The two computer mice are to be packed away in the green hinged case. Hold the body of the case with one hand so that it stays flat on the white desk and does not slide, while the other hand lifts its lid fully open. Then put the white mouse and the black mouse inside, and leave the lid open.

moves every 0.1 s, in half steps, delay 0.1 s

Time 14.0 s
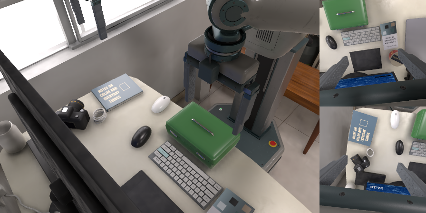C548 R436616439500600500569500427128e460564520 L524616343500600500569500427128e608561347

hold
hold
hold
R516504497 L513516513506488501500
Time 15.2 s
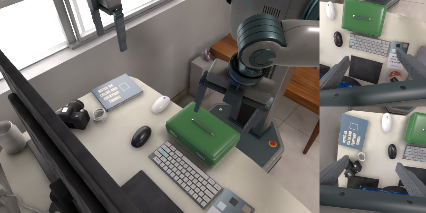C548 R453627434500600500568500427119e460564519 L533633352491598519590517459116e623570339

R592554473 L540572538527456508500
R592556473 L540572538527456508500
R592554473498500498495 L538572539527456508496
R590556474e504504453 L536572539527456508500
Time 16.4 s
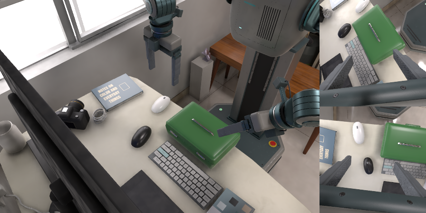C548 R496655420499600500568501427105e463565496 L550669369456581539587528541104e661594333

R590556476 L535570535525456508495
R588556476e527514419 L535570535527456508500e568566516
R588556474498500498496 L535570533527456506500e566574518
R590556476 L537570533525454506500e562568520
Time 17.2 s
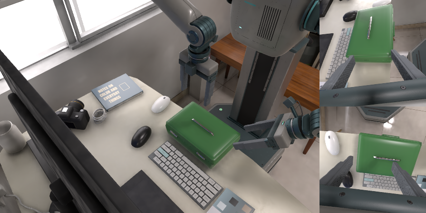C548 R525673411500600500568500427097e473569470 L562692379432567531553516583094e683614339

R561538484 L526550524518468504500
R551530487498500500500 L522542522514472505500
R541524490 L520536518513476505496
R530516493 L515528515510482503500
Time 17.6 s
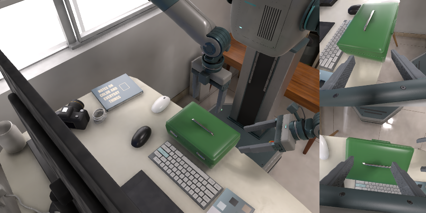C548 R535679408499600500568501427097e478573459 L566701382425562525537508593094e689622342

R520510496 L511520511508486503500
R512506499 L509514509506490501500
R510506499e509502489 L507512507504492502500
R508504499 L507510507504492502500
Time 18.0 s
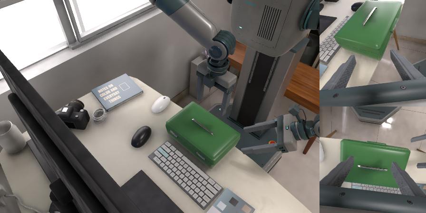C548 R538682407499600500569500427097e481574456 L568704384422559522529504596090e692627345

R510504499 L507510507504492502500
R510504499 L507512509504492502500
R510504499 L505512510504492502500
R508504501 L507512507504492502500
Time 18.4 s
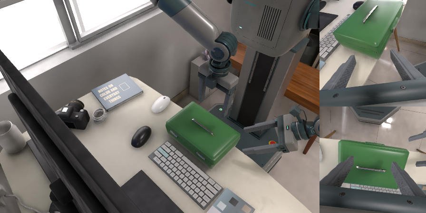C548 R540683406499600500568500427097e482574454 L569706385421558520525501597090e694629346

R506502501
hold
hold
hold
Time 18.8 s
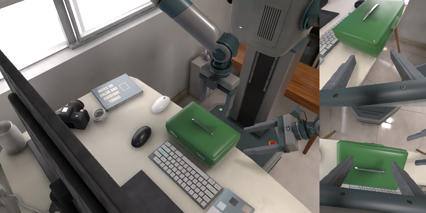C548 R541683406499600500568500427097e483574453 L570708385420557518522500597090e696632348

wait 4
R500496504 L501496506
hold
hold
R500498504
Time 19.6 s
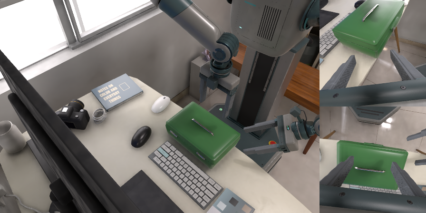C548 R541683406499600500569500427097e483574453 L570707385420557518522500597090e696632348

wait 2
R511512515500500500497 L492504503
R525528528500500498496 L484510505
R542552544 L474518506e482538496
R549570552 L469520507e478548498
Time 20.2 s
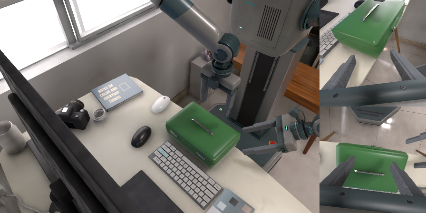C548 R543685408500600500569500427093e483575453 L569708386420557518522500597090e695634348

R542584544 L467522507e476554500
R529590531 L469520507e478552502
R511580515 L471520509
R500562504 L471518509
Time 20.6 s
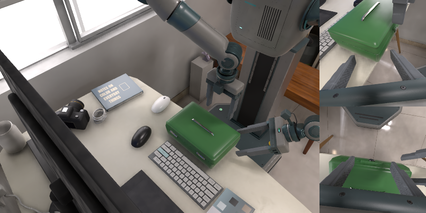C548 R549699415500600500569500427093e486582447 L563712386420557518522500597090e692641348

R496544498e503532486 L477514508
R494532497 L483510508e486530505
L490506505
hold
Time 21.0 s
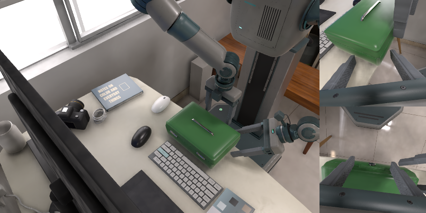C548 R548707414500600500568500427093e487588444 L560715387420558518522500597090e689647348

hold
L500498502500498500492
hold
hold
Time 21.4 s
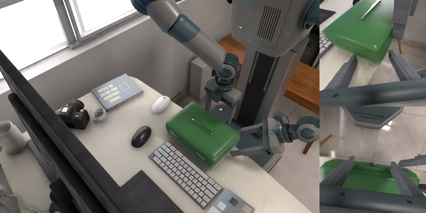C548 R548707414500600500569500427093e487589444 L559715387420557518522500598082e689649349

hold
hold
R500500502500500500470 L500498502500500500488
hold
hold
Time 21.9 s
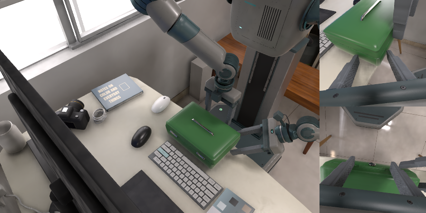C548 R548707414500600500569500427078e487589444 L559715387420558518521500598071e689649349

hold
hold
L498498502498500500493
R500500502500500500490
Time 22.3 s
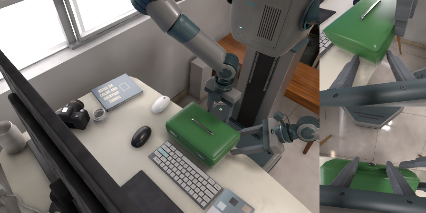C548 R548707414500600500568500427070e487589444 L560715387420558518521500598065e689649349

hold
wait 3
R500488504
R500474502502498498500
R498452500504498496500
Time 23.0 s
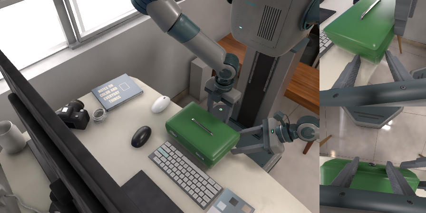C548 R548707414500600500568500427070e487589444 L560715387420558517521500598065e689649349

R494434497505498493500
R489424493505500493500
R487422489505500493500
R487430487506500495500
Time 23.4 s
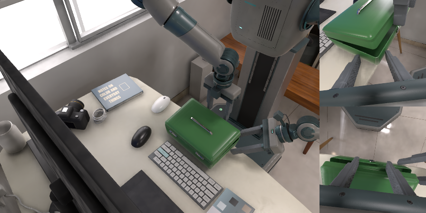C548 R547699413503600503568500427070e484585448 L560715387420558517521500598064e689649349

R489446489504500496500 L500496504500504500505
R493466495 L511486505496516498500
Re500488504 L522474504491528495500e494440474
L529462505487538493500e495422470
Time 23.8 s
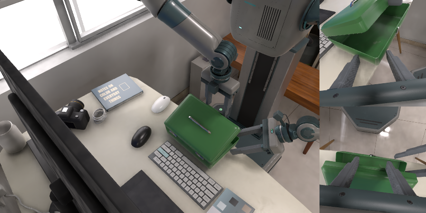C548 R545690411506600506568500427070e481581452 L560715387421558519524501597069e689648348

R500494502 L527456508487542491494e491428473
L521450512487546493500
L516450517487546493489
L510458521487546493500
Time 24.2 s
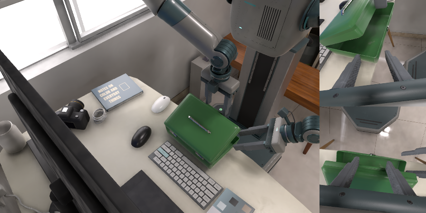C548 R545689411506600506568500427070e482580452 L564709388429563531544506590063e688636344

L505470528487546491488
L493496531487542493500
L481518534489534495493
L471538537494522497500
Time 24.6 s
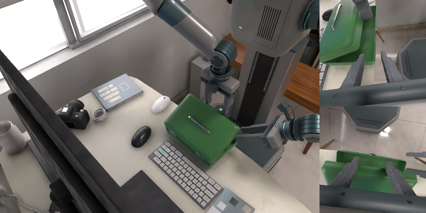C548 R545689411506600506568500427070e482580452 L565704391441568542565510575042e683632341

L467544535
L475534528
hold
R502498502
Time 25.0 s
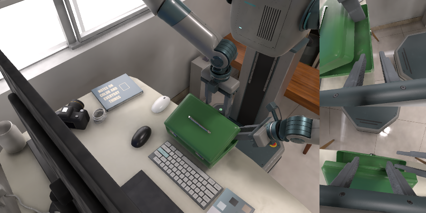C548 R545689411506600506568500427070e482580452 L560710396446570546572510568035e673639338

L500500504500500500465
hold
hold
hold
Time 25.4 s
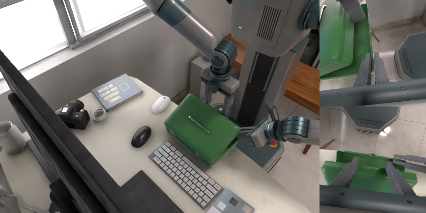C548 R545689411506600506569500427070e482580452 L559711396446570546572511568003e672639338

hold
hold
R493482495500500498500 L502500504
R487466489502500498500 L502502504
R474444476506500495500
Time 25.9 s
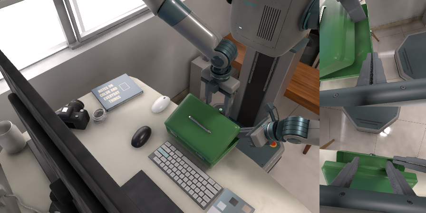C548 R545689411507600506569500427070e482580452 L559711396446570547573511568003e672639338

R461428465505500493500
R445416449507500491500
R432412436509500491500
R421420425509502491500e493504507
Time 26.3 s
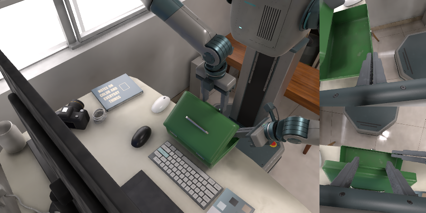C548 R540679406511599510569500427070e478579456 L559711396446570546573511568003e672639338

R412432418509502489500e499514492
R410448414509502489500e508524479
R408464414509500489500e515536466
R414480418509500491500
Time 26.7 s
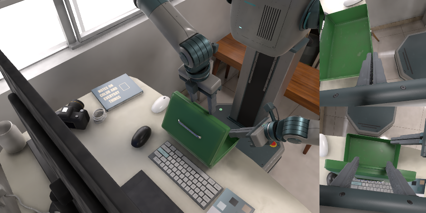C548 R527667394518597517569500427070e477581456 L559711396446570546573511568003e672639338

R421492425507500493500
R434502438505500493500
R445508449504500496500
R456510460504500498500
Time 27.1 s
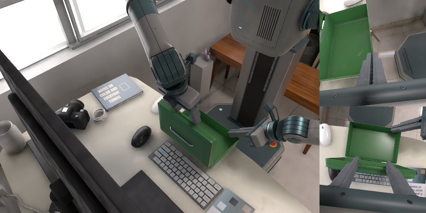C548 R513664381523595522569500427070e481588449 L559711396446570546572511568003e672639338

R467508471502500498500
R480506484
hold
hold
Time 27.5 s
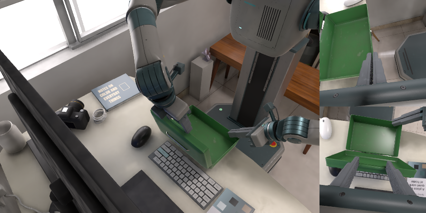C548 R507666376526594524569500428070e485593444 L559711396446570546572511568003e672639338

hold
L502502504500500498500
hold
hold
hold
R500498502500500500500
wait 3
